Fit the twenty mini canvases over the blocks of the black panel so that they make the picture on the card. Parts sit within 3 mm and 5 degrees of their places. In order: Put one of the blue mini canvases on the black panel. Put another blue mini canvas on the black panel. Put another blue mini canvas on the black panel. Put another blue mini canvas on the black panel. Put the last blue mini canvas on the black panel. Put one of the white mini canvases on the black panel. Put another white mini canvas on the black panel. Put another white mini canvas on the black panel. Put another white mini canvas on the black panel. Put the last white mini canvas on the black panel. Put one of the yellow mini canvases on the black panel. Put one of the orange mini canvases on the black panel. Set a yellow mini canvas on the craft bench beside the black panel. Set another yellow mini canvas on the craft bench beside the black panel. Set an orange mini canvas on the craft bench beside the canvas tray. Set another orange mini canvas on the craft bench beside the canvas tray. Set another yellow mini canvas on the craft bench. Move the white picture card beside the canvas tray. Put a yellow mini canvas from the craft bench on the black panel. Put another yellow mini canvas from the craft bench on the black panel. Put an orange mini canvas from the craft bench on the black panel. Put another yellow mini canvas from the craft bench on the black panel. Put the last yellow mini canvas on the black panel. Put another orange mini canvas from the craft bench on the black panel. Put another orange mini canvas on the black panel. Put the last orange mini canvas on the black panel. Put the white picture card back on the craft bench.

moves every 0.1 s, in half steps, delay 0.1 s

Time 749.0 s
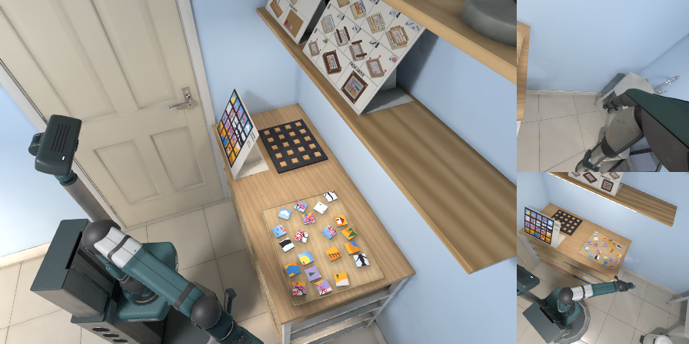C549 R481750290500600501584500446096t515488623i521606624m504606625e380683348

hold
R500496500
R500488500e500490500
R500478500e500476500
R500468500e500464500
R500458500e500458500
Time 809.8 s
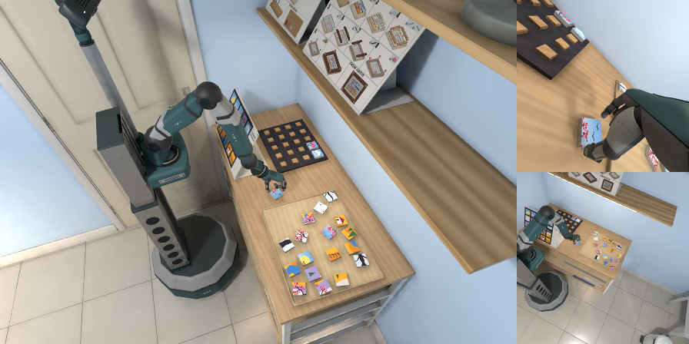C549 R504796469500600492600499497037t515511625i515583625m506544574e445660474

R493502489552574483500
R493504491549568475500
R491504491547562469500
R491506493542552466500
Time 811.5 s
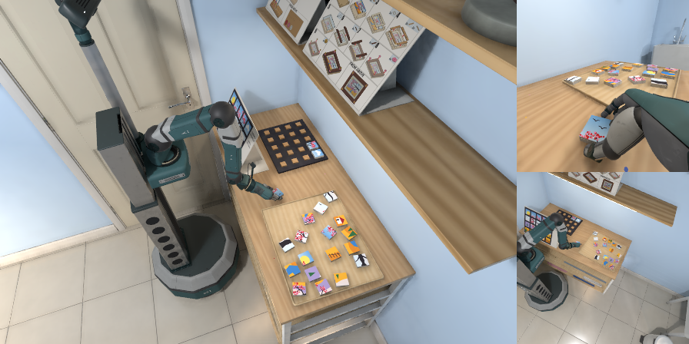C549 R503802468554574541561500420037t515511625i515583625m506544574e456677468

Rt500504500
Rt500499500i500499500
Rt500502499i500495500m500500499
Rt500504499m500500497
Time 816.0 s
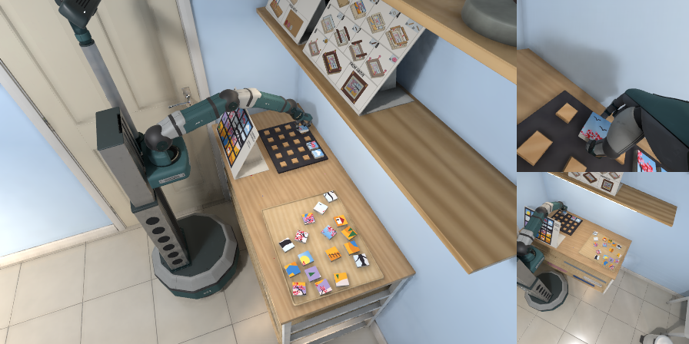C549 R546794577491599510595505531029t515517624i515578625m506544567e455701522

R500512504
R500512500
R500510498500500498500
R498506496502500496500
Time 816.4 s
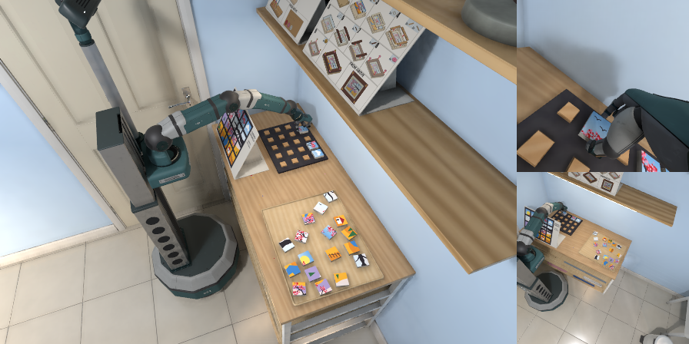C549 R546796578491599510595505531029t515517624i515578625m506544567e455703522

R496506496503500494500
R498506496503500494500
R498506496502500496500
R498504498502500496500
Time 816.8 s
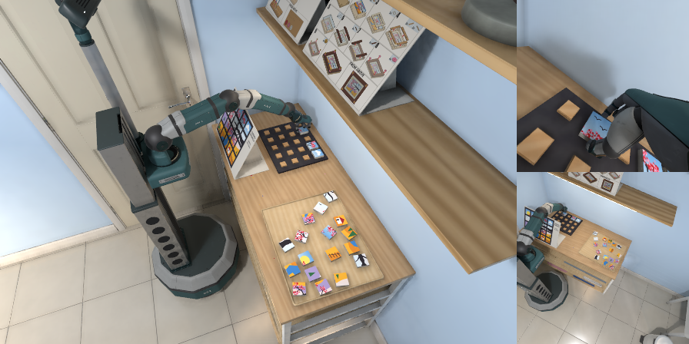C549 R546798577495599512595501531029t515517624i515579625m506544567e455702522

hold
hold
hold
R502500500t500502500i501497500
Rt501500500i500500501
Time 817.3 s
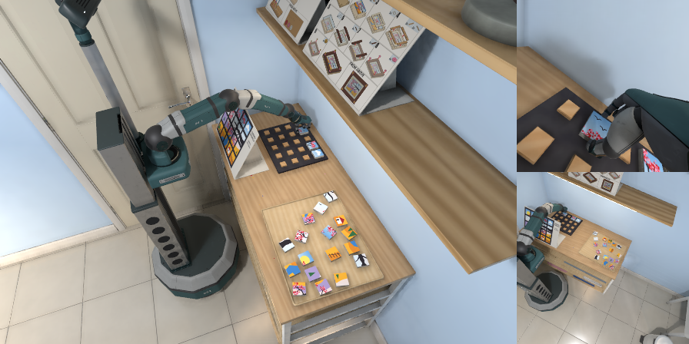C549 R546798577496599513595500531029t515518624i515579625m506544567e455701522

Rt500498500i500502500
R502496500t500496500i500504500
R502482500
R502468500t500496500i500502500m500500501
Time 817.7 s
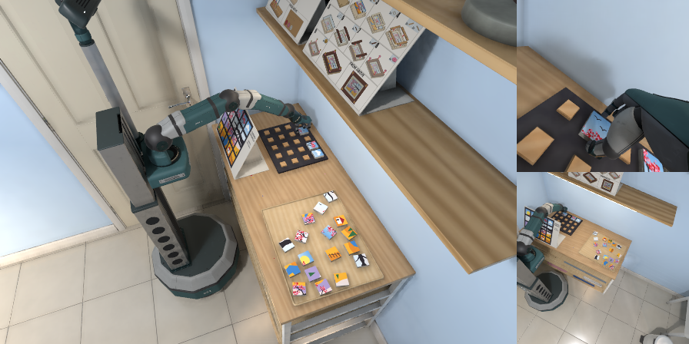C549 R546798577496599513595500531032t515516624i515581625m506544567e455701522

R500460498m500500504
R499464492500502502500i500499500m500500505
R501476466500506502500m500500505
R504490436502512500500t500499500i500500501
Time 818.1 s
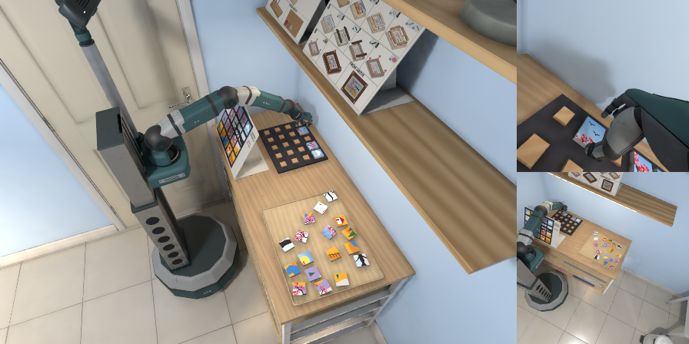C549 R546791576496599513595500531036t515512624i515583625m506543571e454696521

R508498400504518500500i500501500m500500502
R509500374504524500500
R510500360506528503500
R511500356506528503500
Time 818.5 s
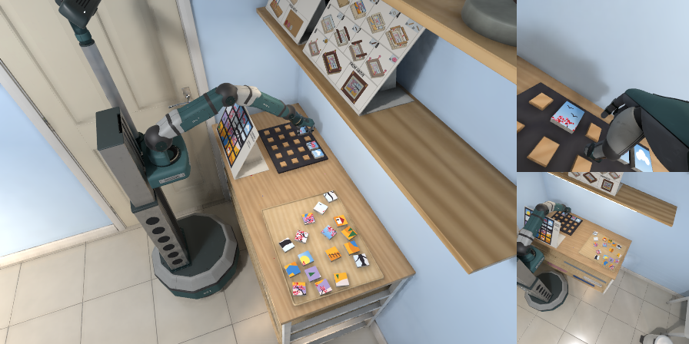C549 R548790558498599516598499519037t515511624i515583625m506543574e455687513

R511500354504528500500
R511500354504528500500
R511500354506530501500
R511500354506530501500
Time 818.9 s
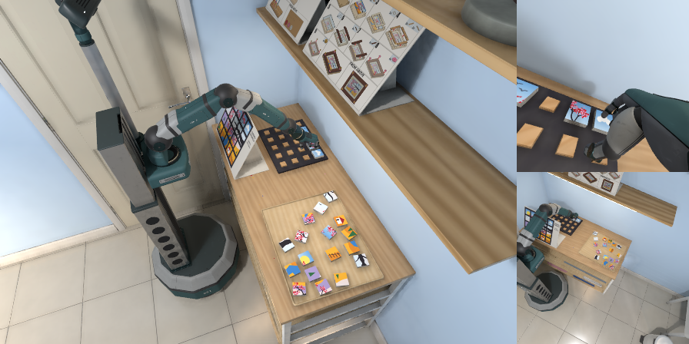C549 R550790530501598520600500499037t515511624i515583625m506543574e456681500

R509502354504530500500
R509500354504530500500
R511500354504530498500
R509500354504530498500
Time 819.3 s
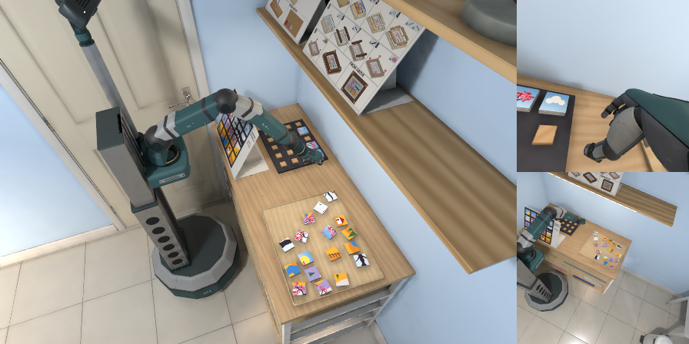C549 R552790501505597523597500477037t515511624i515583625m506543574e457678487

R509502354504530498500
R509500354504530498500
R509500354504528498500
R509500354502528496500
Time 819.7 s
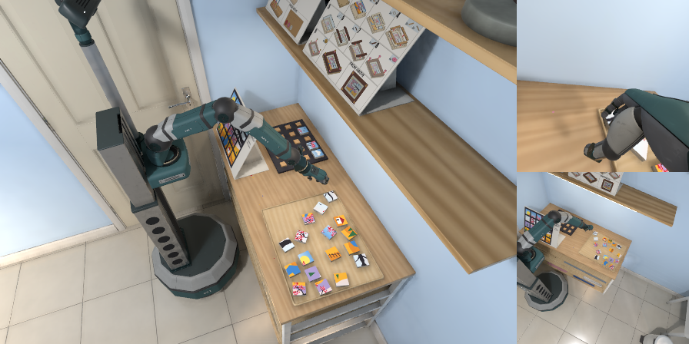C549 R554790472511596525590500457037t515511624i515583625m506543574e458679474

R507502354502528496500
R507500354504528496500
R507500354504528496500
R506502358502526496500
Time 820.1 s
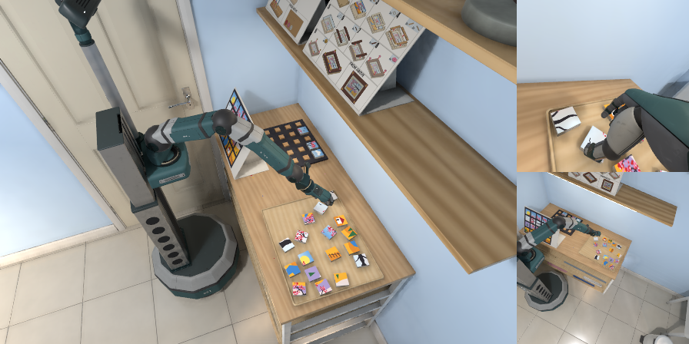C549 R557790443518595525580500440037t515511624i515583625m506543574e457683462

R505510370502522496500
R505516390502518496500
R503520428500512498500
R500518462500506498500
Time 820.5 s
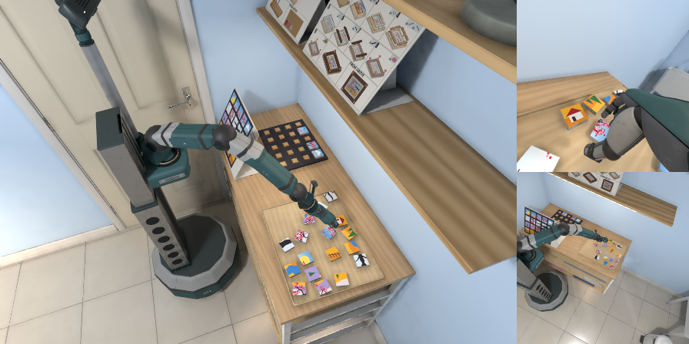C549 R559792417524594523569501427037t515511624i515583625m506543574e457692451

R499510486
R499504494
hold
hold
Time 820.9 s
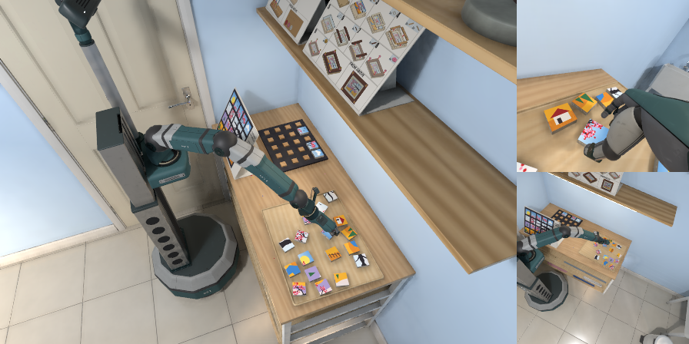C549 R559794412525594523567500426037t515511624i515583625m506543574e457696449

R500500500
hold
R500502500
R500512500
R500522500
R500530500500502498500
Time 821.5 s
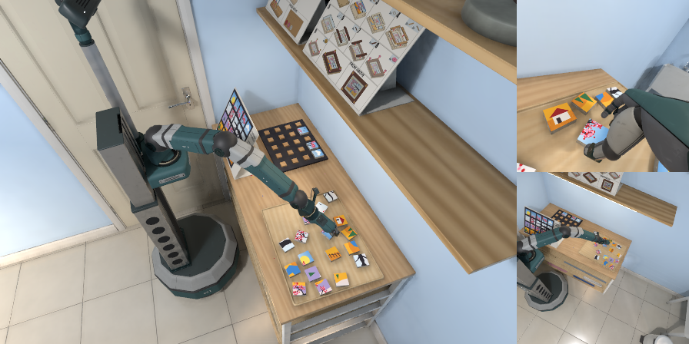C549 R559795412525594523567500426037t515511624i515583625m506543574e457697448

R500528500
R500518500
hold
hold
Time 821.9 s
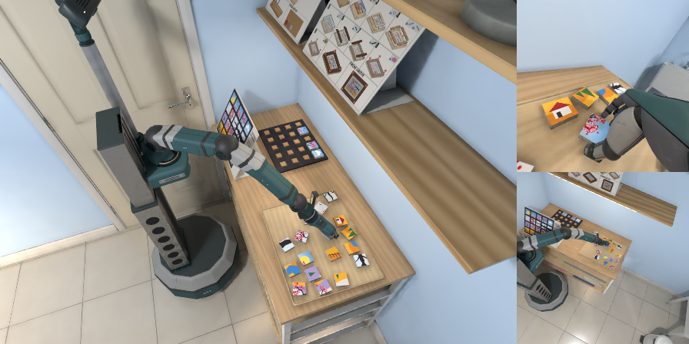C549 R559800412526594523566500425037t515511624i515583625m506543574e458701448

hold
Rt500505500i500495500
hold
Ri500495500
Rt500504500i500495500
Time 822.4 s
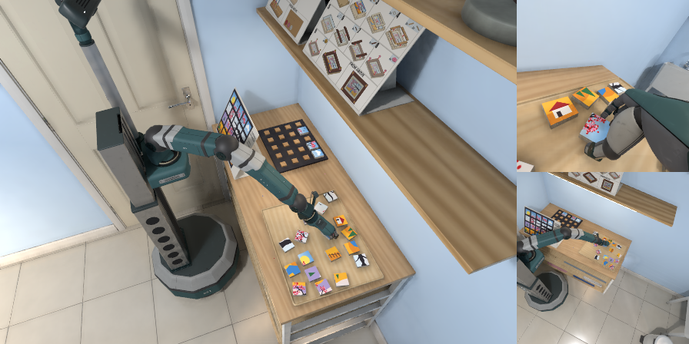C549 R559800412526594523566500425032t515514624i515580625m506543574e458701448

Ri500499500
Rt500502500i500497500
Rt501504500i501496500m500500497
hold
R500500500498496504500t500506499i500494499m500500497
R502498500493490507500t500506499m500500497
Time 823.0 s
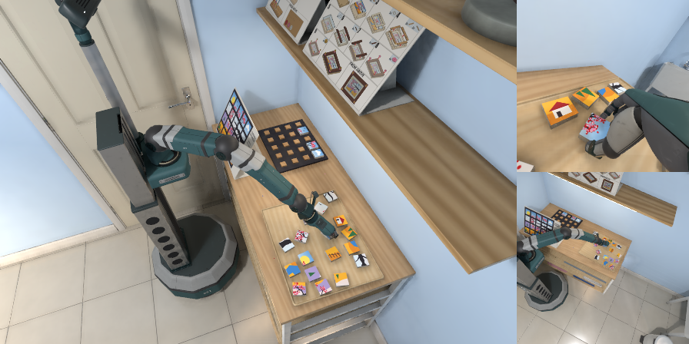C549 R559800412526594523566500425030t515516625i516578626m506544571e458701448

R504498502484476515500m500500497
R506498505476460522500m500500497
R505498507465446527500
R505498507459436526500m500501498
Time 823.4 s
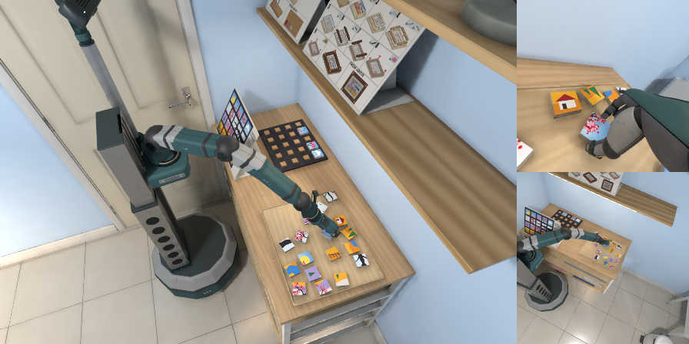C549 R559800412511598514581499441029t515516624i515577625m506544568e458703449

R505498509456432520500
R503500510452432515500
R499502510453436509500
R497502510451440505500
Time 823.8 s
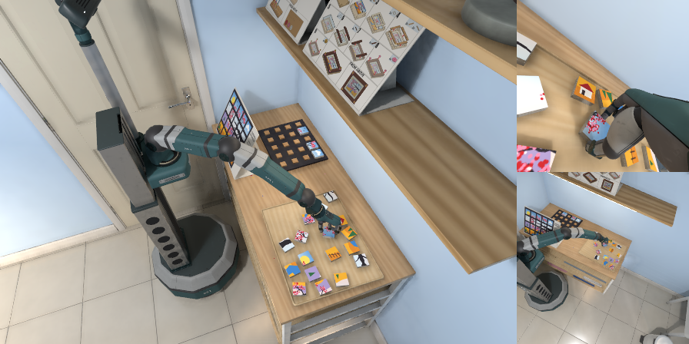C549 R559800412498598483599499485030t515516624i515577625m506545567e460705450

R497502508450444499500
R495504510450450495500
R495506508453458491500
R493506505457464488500
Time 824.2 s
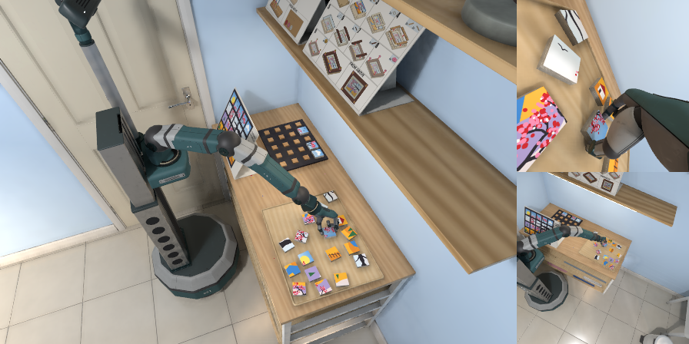C549 R559800413512587451597500523030t515516624i515577625m506545567e460700453

R496506504465474488500
R496504502477484492500
R498502502488492497500
hold
